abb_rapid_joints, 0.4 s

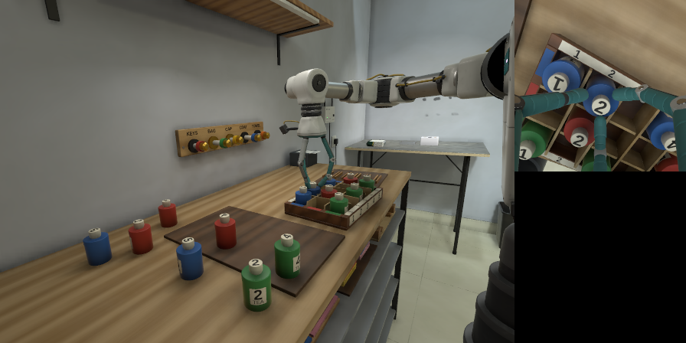R joints 92 36 -85 104 -92 95 -22, 480 -68 78, -1 -1 -100, 0 -100 1, 33, tips 0 -23 199, 20 12 199, -20 11 200. Torso joints 277. Base. Camera 104 604 303, 65 -72 -23, -75 -66 -5
MoveAbsJ [92.4,36.1,-84.9,104.3,-91.5,94.8,-21.8], vmax, fine, tool0;
g_MoveTo 33.1;
Set_thumb [0.0,-23.0,199.0];
Set_index [19.9,11.8,199.4];
Set_middle [-19.7,11.4,199.9];
Set_torso [277.3];
Set_base [0.0,0.0,0.0];

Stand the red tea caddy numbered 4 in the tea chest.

MoveAbsJ [95.2,27.8,-83.5,99.0,-89.1,97.3,-18.6], vmax, fine, tool0;
g_MoveTo 33.4;
Set_thumb [0.0,-23.1,199.0];
Set_index [19.4,11.5,199.3];
Set_middle [-19.7,11.3,199.9];
